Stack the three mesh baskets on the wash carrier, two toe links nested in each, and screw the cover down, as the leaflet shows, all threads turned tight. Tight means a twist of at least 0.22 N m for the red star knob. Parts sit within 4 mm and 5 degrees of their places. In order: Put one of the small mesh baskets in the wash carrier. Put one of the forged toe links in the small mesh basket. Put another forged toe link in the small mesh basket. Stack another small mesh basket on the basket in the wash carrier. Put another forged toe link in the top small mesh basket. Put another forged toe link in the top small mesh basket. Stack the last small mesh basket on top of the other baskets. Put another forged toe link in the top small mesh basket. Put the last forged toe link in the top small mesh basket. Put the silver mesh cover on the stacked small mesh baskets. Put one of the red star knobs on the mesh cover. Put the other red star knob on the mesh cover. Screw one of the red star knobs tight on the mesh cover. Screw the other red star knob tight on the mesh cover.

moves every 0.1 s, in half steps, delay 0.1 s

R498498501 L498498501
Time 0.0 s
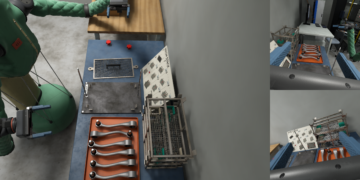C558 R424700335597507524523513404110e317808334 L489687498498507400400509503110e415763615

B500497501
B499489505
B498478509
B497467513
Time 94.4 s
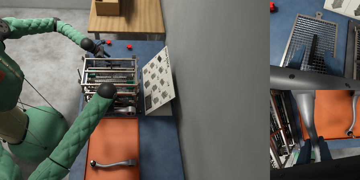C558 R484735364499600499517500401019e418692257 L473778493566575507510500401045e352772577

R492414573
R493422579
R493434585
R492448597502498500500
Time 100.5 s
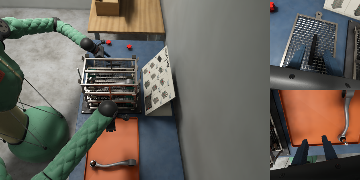C558 R486752343500600500518500402033e407698247 L473778492566574506510500401045e352772577

R505558416e462516470
R505560412
R505556416
R503556416
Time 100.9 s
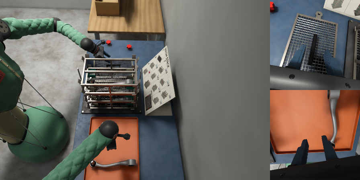C558 R487765325500600500518500402033e397702239 L473778492566575507510500401045e352772577

R503554420
R502544434
R503532450
R500518468
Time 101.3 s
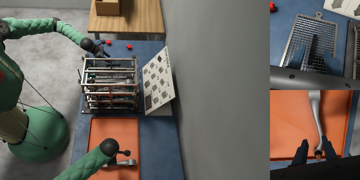C558 R489777308500600500518500402033e388706233 L473778492566574507510500401045e352772577

R499506488
hold
hold
hold
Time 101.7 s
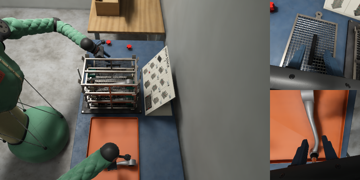C558 R489778306500600500518500402033e387707233 L473778492566575507510500401045e352772577

hold
hold
R498494504
hold
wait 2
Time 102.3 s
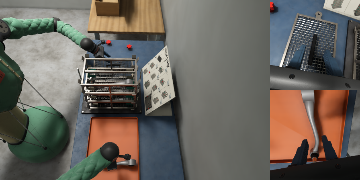C558 R489778306500600500518500402033e387707233 L473778492566575507510500401045e352772577

R496520502e515504509
R496546502500498498500e510510507
R496560502
R494564502
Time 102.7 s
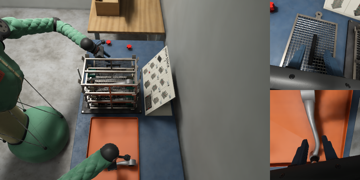C558 R489786307500600500519500402033e388708233 L473778492566574507510500401045e352771576

R496558502
R498544500
R498536502
R498532502
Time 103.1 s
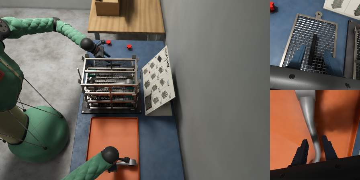C558 R488798307500600500519500402033e389712234 L473778492566575507510500401045e352771576

R498518502
hold
hold
R498496500500500500467
R498496500
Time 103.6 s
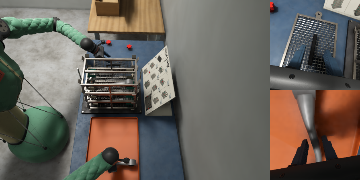C558 R488801307500600500519500402033e389713234 L473778492566575507510500401045e352771576

hold
hold
hold
hold
R498472502
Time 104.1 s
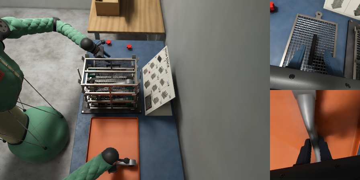C558 R488801306500600500519500402019e389713234 L473778492566575507510500401045e352771576

R498444502
R498414508500494500500e508474502
R497400518500486500500e508470502
R496396534500472500500e519472509
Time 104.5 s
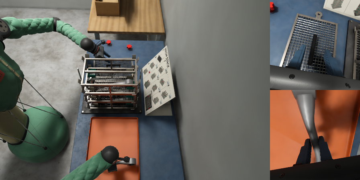C558 R488792307500600500521500402019e388710234 L473778492566574507510500401045e352772577

R495400548500460500500
R496406560500450500500
R496408566500444500500
R494412570500442500500
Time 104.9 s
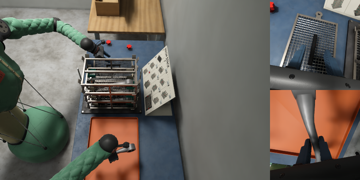C558 R488771316501600500547500412019e391704235 L473778492566574507510500401045e352772577

R494410570500442500500
R494412568500442500500
R494410570500442500500e546472533
R494414568502444500500e546470535
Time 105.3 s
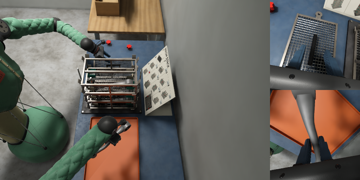C558 R487753331501600500581499441019e398699240 L473778492566575507510500401045e352772577

R494412568500442500500e549470539 Le504506494
R494414566500444500500e549472541
R494412568500444500500e553472549
R494412566500444500500e551472549
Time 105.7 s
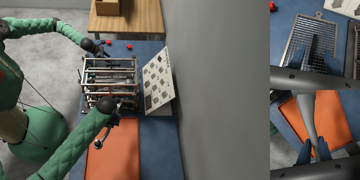C558 R486735345501600501598499481019e407692247 L472779492566575507510500401045e352772576

R494414570500442500500e553470555
R495422574500442500500e551470555
R491434585500442500500e556476563
R492450593500442500500e560484570
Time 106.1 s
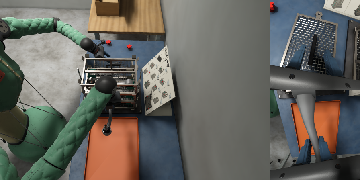C558 R485718361500600501597500525019e416685256 L473778492566575507510500401045e352772576

R492468599500444500500e561486576
R492482603500444500500e559490579
R491490607500442500500
R490494603500444500500
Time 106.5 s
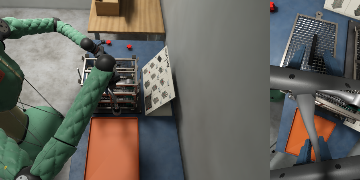C558 R484711382500600501577500564019e428681271 L473779493566575507510500401045e352772576

R490496603500444500500
R492494603500442500500
R492494605502442500500e546500591
R490494603502444500500
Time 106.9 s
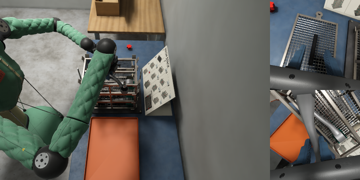C558 R482711405499600500542500591019e439681289 L473779493566575507510500401045e352772576

R490494599500446498500
R492496595500448498500
R493500589502452500500
R494506566502462500500
